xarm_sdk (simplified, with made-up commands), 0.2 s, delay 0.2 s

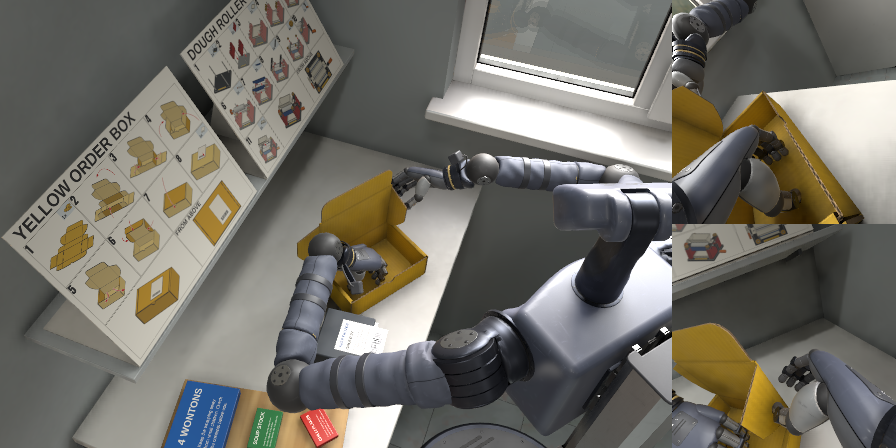R 576 7 138, -8 81 -58, 100 10 0, 30, tips 13 28 123, 21 73 125, 4 75 125, -12 74 122, -27 76 110. L 479 145 17, 6 0 -100, 1 100 0, 50, tips 15 -14 124, 21 -79 125, 4 -79 125, -13 -80 122, -28 -82 109. Base. Camera -261 660 1286, 56 -33 -76, -51 -86 0
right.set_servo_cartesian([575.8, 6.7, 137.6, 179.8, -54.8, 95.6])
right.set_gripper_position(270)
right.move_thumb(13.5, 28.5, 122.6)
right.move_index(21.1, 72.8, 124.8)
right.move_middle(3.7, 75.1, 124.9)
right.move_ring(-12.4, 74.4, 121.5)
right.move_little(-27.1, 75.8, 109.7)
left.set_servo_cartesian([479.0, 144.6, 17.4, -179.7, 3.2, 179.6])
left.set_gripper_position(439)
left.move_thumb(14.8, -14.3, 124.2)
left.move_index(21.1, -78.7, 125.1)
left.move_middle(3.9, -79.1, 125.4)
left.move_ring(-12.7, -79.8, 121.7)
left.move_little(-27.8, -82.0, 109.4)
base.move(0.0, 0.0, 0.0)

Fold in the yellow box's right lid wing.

right.set_servo_cartesian([575.3, 34.6, 134.2, 180.5, -54.8, 95.1])
right.set_gripper_position(0)
right.move_thumb(17.5, 49.0, 116.5)
right.move_index(20.3, 58.5, 122.1)
right.move_middle(4.3, 64.0, 122.9)
right.move_ring(-12.4, 66.4, 121.5)
right.move_little(-27.1, 68.9, 109.6)
left.set_servo_cartesian([478.9, 150.7, -8.6, -179.7, 2.4, 180.1])
left.set_gripper_position(511)
left.move_thumb(21.5, -9.2, 125.2)
left.move_index(19.8, -82.0, 125.7)
left.move_middle(3.9, -79.5, 125.4)
left.move_little(-27.8, -82.2, 109.4)
